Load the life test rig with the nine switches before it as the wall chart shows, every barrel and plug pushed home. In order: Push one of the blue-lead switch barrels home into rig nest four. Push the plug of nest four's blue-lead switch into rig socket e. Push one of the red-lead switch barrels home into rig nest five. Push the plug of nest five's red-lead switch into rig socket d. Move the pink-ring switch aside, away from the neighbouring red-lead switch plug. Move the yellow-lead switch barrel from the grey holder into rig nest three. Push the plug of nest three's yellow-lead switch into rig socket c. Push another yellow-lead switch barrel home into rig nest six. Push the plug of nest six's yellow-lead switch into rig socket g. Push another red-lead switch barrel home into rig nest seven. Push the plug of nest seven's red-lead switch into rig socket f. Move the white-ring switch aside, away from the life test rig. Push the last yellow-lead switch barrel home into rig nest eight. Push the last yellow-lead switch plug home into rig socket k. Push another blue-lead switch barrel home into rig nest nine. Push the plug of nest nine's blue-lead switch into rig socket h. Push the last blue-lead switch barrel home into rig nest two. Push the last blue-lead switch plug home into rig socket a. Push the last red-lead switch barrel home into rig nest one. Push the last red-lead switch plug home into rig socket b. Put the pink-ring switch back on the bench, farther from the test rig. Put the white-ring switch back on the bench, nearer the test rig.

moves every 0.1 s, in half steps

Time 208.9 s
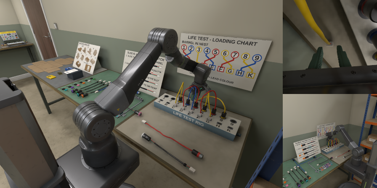C530 R592642467502597524409512460032e523531415

R502526498
R502522498
R502518500
R500514500
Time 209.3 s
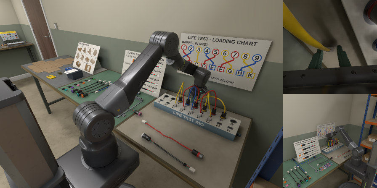C530 R592647467502597524409512460032e525535416

R500506498
hold
hold
R498498500500500500468
hold
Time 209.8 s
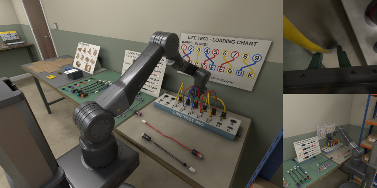C530 R592647467502597524409512460032e525535416

hold
hold
hold
hold
R498486498
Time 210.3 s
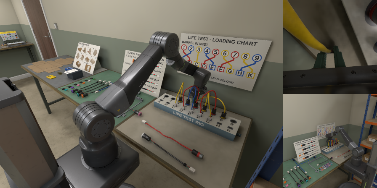C530 R592648467502597524409512460016e525535416

R498470496500498500500
R499446490500490500500
R500426480498478500500
R502404466498462500500
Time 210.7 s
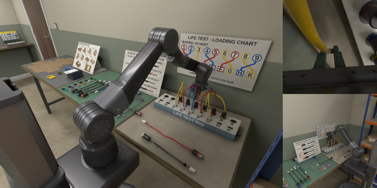C530 R592637465500597523413512453016e523530413

R505392453498448500500
R506388443498438500500
R509392435496430500500
R516396428494424497500
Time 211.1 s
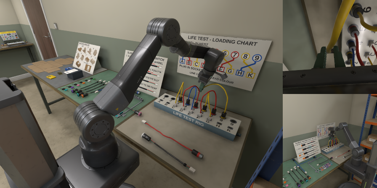C530 R594614454491598520441511420016e522521404

R522402421493422495500
R533412414491420489500
R544428407492420481500
R554456400495424472500
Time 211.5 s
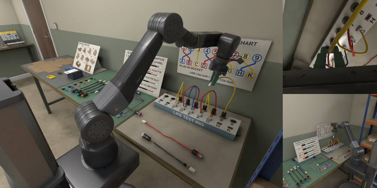C530 R602596436492599509497509400016e522516397

R559484395498428466500
R553520396504436461500
R541548399510444459500
R524568405514450462500
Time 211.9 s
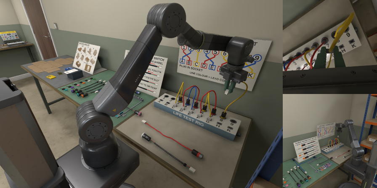C530 R613599414513598513545506411016e521509385

R509580413514454466500
R502590423515460472500
R497594436516466476500
R498590458512476483500
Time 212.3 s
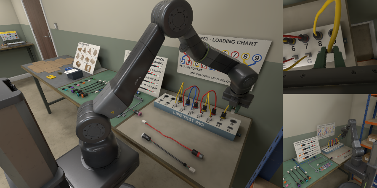C530 R615618397527591531571503429016e524509374

R499578476509484489500
R501556492
R502534498502496498500
R498514502
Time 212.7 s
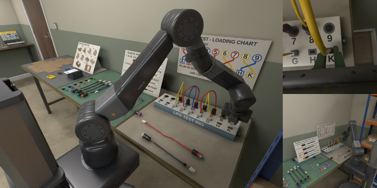C530 R616631394529588536576502435016e531514372

hold
hold
hold
R498500500
R498504500
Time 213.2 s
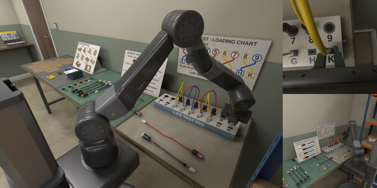C530 R616632394529588537576502435016e531515372

R498506500
R498508500
R498508500
R498508500
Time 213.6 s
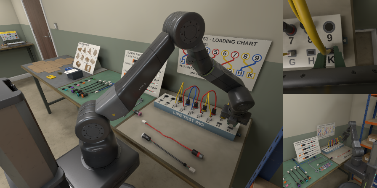C530 R616634394529588537576502435016e532516372

R498508498
R498508498
R498508500
R498508502
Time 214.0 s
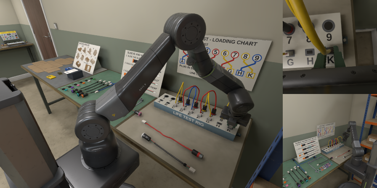C530 R616636394529588537576502435016e533517372

R498510502
R498516502
R498520500
R498520500
